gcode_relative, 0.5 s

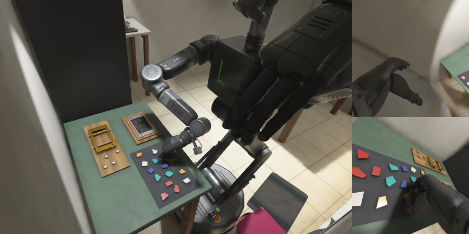R 369 40 3, 3 -2 -100, 88 -48 3, 6, tips 18 31 106, 18 61 108, 6 43 70, -9 40 63, -21 39 56. L 455 401 578, 0 0 -100, -100 0 0, 96, tips 15 12 123, 21 -106 124, 4 -106 125, -13 -107 122, -28 -104 102. Base. Camera 689 528 756, -43 -63 -65, -85 52 6

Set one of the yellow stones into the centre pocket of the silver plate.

T1 G91 G1 X0.3 Y-0.5 Z8.5 A0.0 B0.0 C0.0 S0.0
T1 M100 (middle) 0.0 0.1 -4.0
T1 M100 (ring) -0.4 0.3 -2.3
T1 M100 (little) -0.5 0.6 -2.6
